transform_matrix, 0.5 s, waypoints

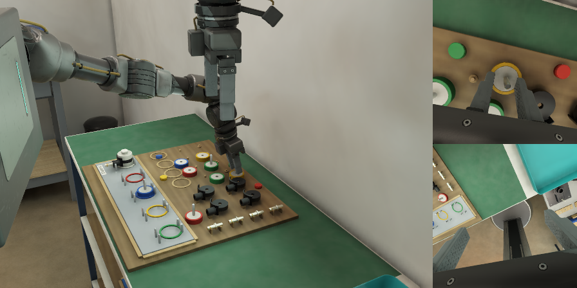R 456 -30 1308, 0 0 -100, 0 -100 0, 110. L 631 535 870, 24 6 -97, 25 -97 0, 30. Base. Camera 317 -689 1539, 18 89 -42, 98 -21 -1
right matrix: 1.000 0.000 0.000 0.456 0.000 -1.000 0.000 -0.030 0.000 0.000 -1.000 1.308; gripper: 0.110
left matrix: 0.937 0.254 0.239 0.631 0.246 -0.967 0.062 0.535 0.247 0.001 -0.969 0.870; gripper: 0.030
base: 0.000 0.000 0.000

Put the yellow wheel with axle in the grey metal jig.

left matrix: 0.937 0.253 0.241 0.631 0.245 -0.967 0.062 0.535 0.249 0.001 -0.969 0.870; gripper: 0.001
